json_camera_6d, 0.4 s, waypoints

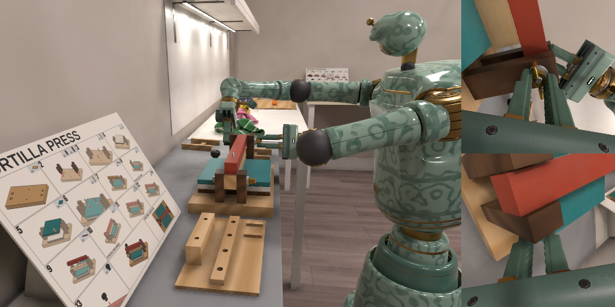R -14 -44 1110, -7 92 -39, -10 -40 -91, 14. L 100 -41 1096, -99 -3 12, 5 -98 17, 15. Base. Camera 397, -1 -96 -29
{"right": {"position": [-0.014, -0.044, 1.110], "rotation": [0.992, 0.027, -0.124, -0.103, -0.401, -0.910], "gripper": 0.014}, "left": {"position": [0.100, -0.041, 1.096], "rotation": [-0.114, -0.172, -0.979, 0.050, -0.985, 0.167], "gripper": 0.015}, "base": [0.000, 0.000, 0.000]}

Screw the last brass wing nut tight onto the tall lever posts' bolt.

{"right": {"position": [-0.014, -0.044, 1.110], "rotation": [0.992, 0.029, -0.125, -0.103, -0.400, -0.911], "gripper": 0.000}, "left": {"position": [0.100, -0.040, 1.096], "rotation": [-0.028, -0.915, -0.403, 0.120, -0.404, 0.907], "gripper": 0.000}, "base": [0.000, 0.000, 0.000]}
